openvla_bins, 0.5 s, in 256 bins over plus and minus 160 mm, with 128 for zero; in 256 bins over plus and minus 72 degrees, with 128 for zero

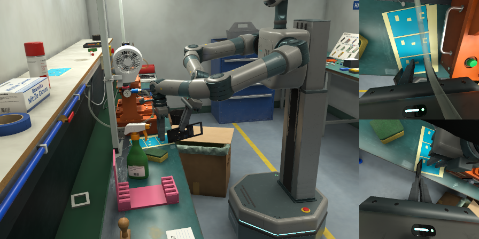R 10 40 1578, -33 89 33, -37 -44 82, 5. L -91 87 1624, 3 94 33, -32 -30 90, 31. Base. Camera 632, -3 -94 -33

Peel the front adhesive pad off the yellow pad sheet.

128 124 127 128 128 128 0 128 128 128 128 128 128 63 128 128 128
